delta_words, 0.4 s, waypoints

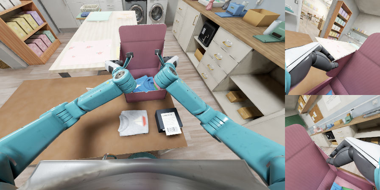R 116 313 473, -34 39 85, 93 -1 38, 0, tips 17 37 124, 17 52 126, 7 44 63. L -125 314 445, 20 38 90, 98 0 -21, 0, tips 17 -39 124, 17 -52 125, 6 -45 63. Base. Head 0 54. Camera 1364, 0 81 58, 100 0 0

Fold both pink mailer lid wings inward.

R left 2 down 6 near 4 tipnear 1 ccw 1t498514495i502490496m500500500 L right 14 down 6 near 2 tipaway 0t500489496i502511496m500500500
